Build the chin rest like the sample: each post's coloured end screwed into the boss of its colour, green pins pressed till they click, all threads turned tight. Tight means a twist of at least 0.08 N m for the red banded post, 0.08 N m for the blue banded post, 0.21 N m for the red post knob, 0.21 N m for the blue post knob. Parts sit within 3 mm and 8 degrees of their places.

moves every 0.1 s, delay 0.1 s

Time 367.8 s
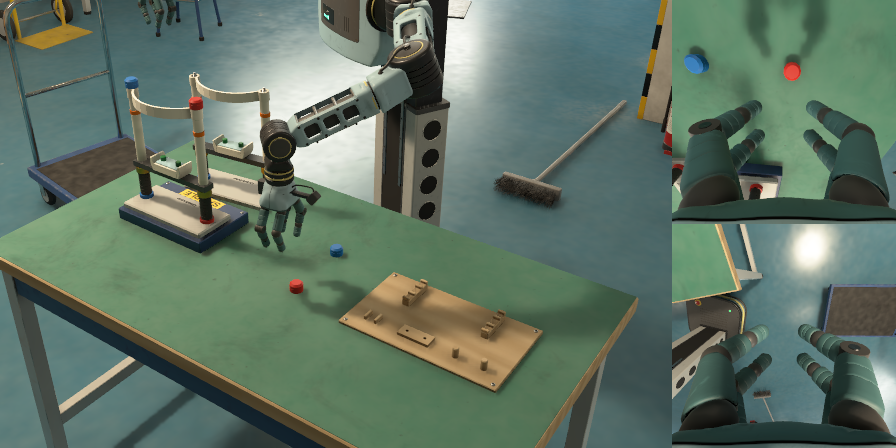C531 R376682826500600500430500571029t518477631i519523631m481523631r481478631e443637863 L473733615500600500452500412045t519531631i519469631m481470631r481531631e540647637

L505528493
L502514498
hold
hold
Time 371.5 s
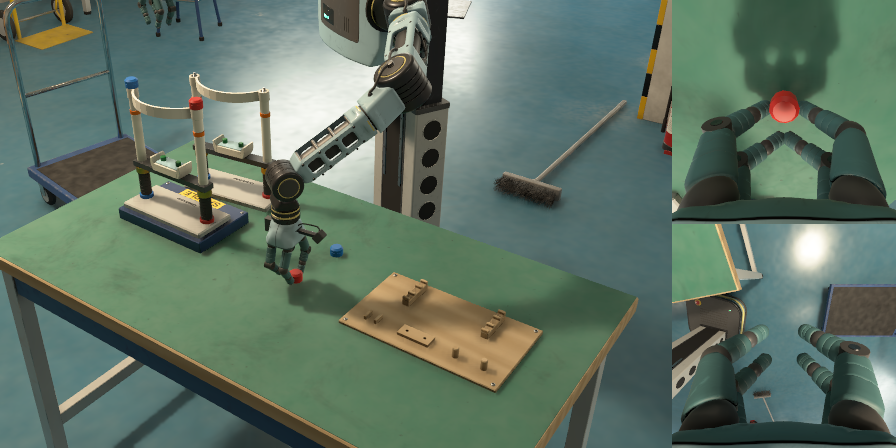C531 R376683826500600500430500571029t518477631i519523631m481523631r481478631e443637863 L475748613500600500451500413023t519520630i519481631m481495626r481506626e536653638

L489442559500514500500t500488496i500520492m500504498r500496498
L488442562500515500500t500489497i500518493m500503499r500497499e510479498
L489442563501515499500t500490497i500517494m500502499r500498499e503481499
L489442564501515499500i500516494m500501499r500499499
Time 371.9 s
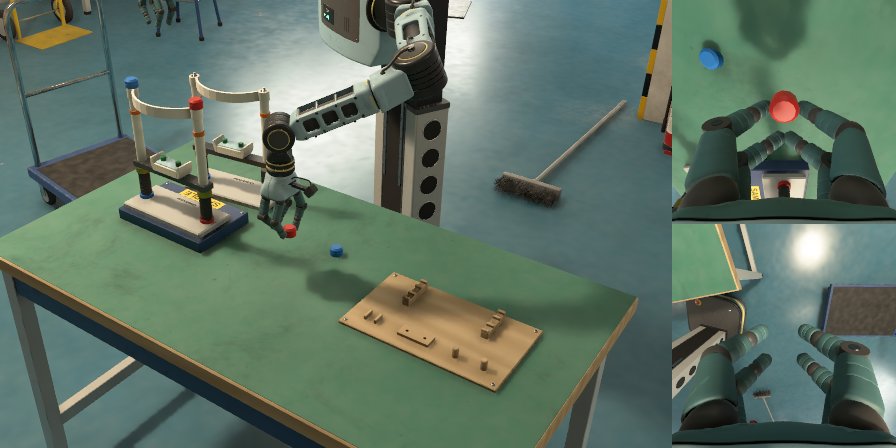C531 R376683826500600500430500571029t518477631i519523631m481523631r481478631e443637863 L472730631499600499439499421024t519520631i519480631m481494627r481507627e543646637

L490443564501515499500t500491498i500515495m500501500r500499500
L489443564501515500500m500501500
L489443563501515499500r500499500
L489442563501516499500i500514495m500500499r500500499
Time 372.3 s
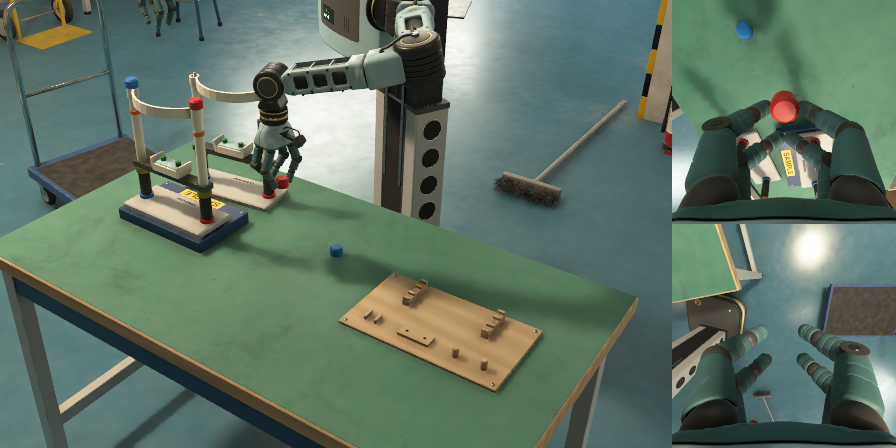C531 R376683826500600500430500571029t518477631i519523631m481523631r481478631e443637863 L468711652499600499427499432024t519521631i519480631m481494627r481508627e542641637

L489442563501516499500t500492498i500513496m500499500r500501500
L489443564501516499500t500493498i500512496m500498501r500502501
L489443564501515500500m500498501e459474509
L489444565501515500500e454471514
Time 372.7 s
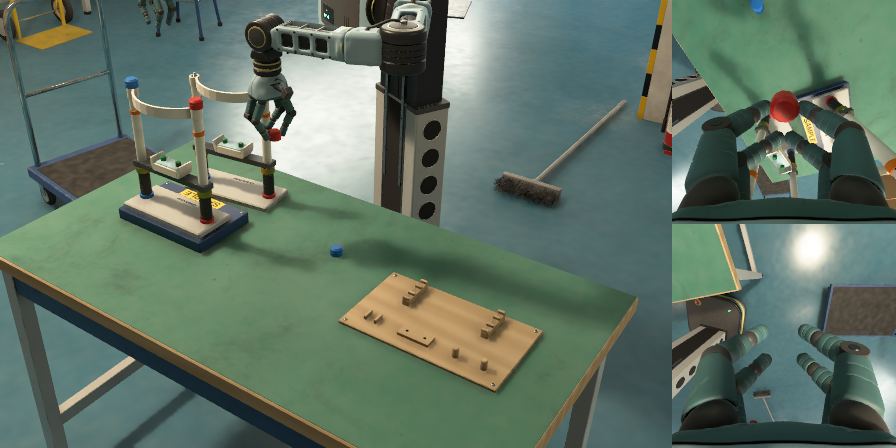C531 R376683826500600500430500571029t518477631i519523631m481523631r481478631e443637863 L464692672500600499416499446024t519521631i519480631m481493627r481509628e532635638

L489446566501515500500i500511496e452469519
L489453568501515499500
L489465566501515499500
L492487553501511499500
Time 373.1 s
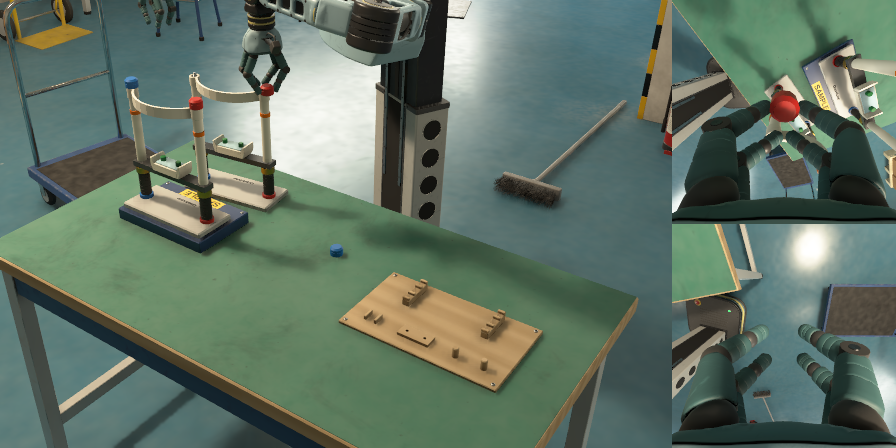C531 R376683826500600500430500571029t518477631i519523631m481523631r481478631e443637863 L460675694499600499408499461024t519521631i519480631m481492628r481510628e517626643

L495506536501508500500
L498513519
hold
hold
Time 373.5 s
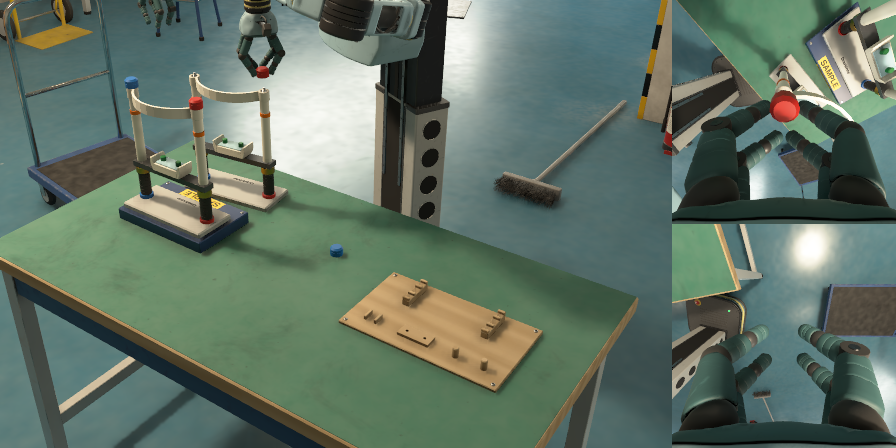C531 R376683827500600500430500571029t518477631i519523631m481523631r481478631e443637863 L458673708500600499404500471024t519521631i519480631m481491628r481510628e507623649

hold
hold
L502500500
L502502500
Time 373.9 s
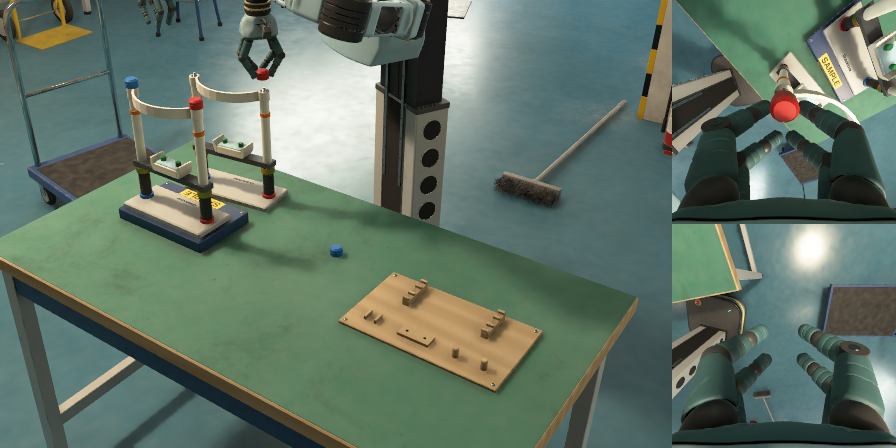C531 R376683826500600500430500571029t518477631i519523631m481523631r481478631e443637863 L458674709500600500404500471024t519521631i519480631m481491628r481510628e506624650

L503504500501500501500
L503506500
L503507500
L502507500
